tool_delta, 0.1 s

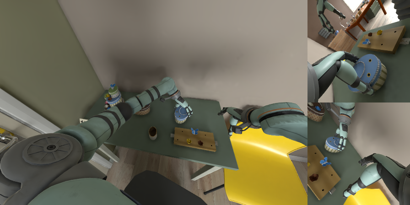R 292 407 239, 0 100 1, 2 -1 100, 81, tips 13 -11 103, 18 88 105, 3 89 106. L 152 527 392, 9 99 -5, -83 11 54, 81, tips 13 10 103, 20 -89 104, 5 -89 105. Base. Head 27 42. Camera 581, -4 74 68, 100 5 0

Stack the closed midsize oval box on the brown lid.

R500500500t500500500i500501500m500500500 L500500500500500500483t500490502i500507501m500504500 B500500500 E500500
